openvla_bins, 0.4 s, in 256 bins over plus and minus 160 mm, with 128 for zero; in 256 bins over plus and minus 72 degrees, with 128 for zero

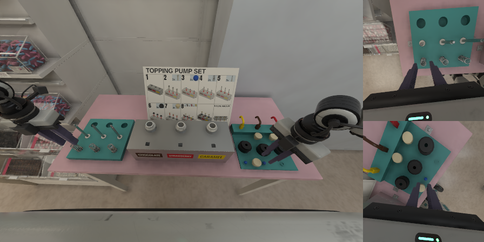R 343 140 472, 0 61 79, 38 73 -57, 23. L -463 84 494, 0 61 79, 100 -5 3, 40. Base. Head 0 52. Camera 515, 0 -61 -79

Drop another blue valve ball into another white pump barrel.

136 140 141 128 132 133 45 128 128 128 128 128 128 80 128 128 128 128 128
